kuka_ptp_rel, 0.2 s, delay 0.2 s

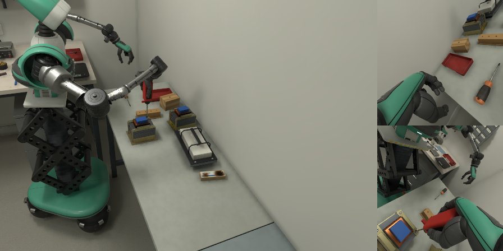R joints 73 48 -55 88 110 -96 -75, 476 -185 247, 7 2 -100, -40 92 -1, 34, tips 26 23 124, 19 73 126, 3 70 125, -13 67 120, -27 68 109. L joints 51 99 -55 130 77 -45 22, 411 319 192, 0 0 -100, -96 30 0, 30, tips 15 -24 124, 24 -69 125, 6 -69 125, -10 -41 66, -21 -39 60. Torso joints 294. Base. Camera 282 -1470 1005, 26 76 -59, 96 -26 8

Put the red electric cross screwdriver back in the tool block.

R: PTP_REL {A1 0.97, A2 -0.32, A3 0.38, A4 -0.34, A5 0.36, A6 -0.95, A7 0.67}
R: GRIP(20.4)
R: SET_thumb({thumb_x -1.5, thumb_y 0.0, thumb_z -0.7})
L: GRIP(29.6)
